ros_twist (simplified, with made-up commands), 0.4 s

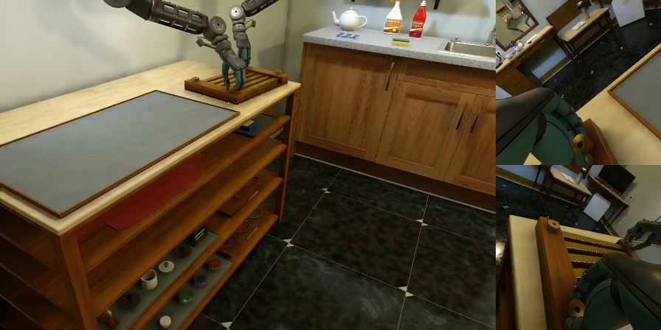R 268 -181 880, 1 -1 -100, -93 36 -1, 20, tips 15 29 124, 23 63 125, 5 64 125, -10 43 56. L -17 80 880, 0 -1 -100, 95 30 0, 20, tips 16 -28 124, 23 -64 125, 7 -62 125, -10 -42 56. Base. Camera -1090 826 1295, 68 -53 -50, -59 -80 5

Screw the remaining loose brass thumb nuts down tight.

right_twist: {linear: {x: 0.001, y: -0.003, z: -0.001}, angular: {x: 0.00, y: -0.01, z: -1.66}}
right_gripper: {position: 0.005}
right_thumb: {thumb_x: 0.000, thumb_y: 0.000, thumb_z: 0.000}
right_index: {index_x: 0.000, index_y: 0.000, index_z: 0.000}
right_middle: {middle_x: 0.000, middle_y: 0.000, middle_z: 0.000}
right_ring: {ring_x: 0.000, ring_y: 0.000, ring_z: 0.000}
left_twist: {linear: {x: 0.003, y: 0.002, z: 0.000}, angular: {x: -0.01, y: -0.02, z: -1.63}}
left_gripper: {position: 0.006}
left_thumb: {thumb_x: -0.004, thumb_y: -0.002, thumb_z: 0.000}
left_index: {index_x: 0.000, index_y: 0.000, index_z: 0.000}
left_middle: {middle_x: 0.000, middle_y: 0.000, middle_z: 0.000}
left_ring: {ring_x: 0.000, ring_y: -0.002, ring_z: 0.000}
cmd_vel: {linear: {x: 0.000, y: 0.000}, angular: {z: 0.000}}
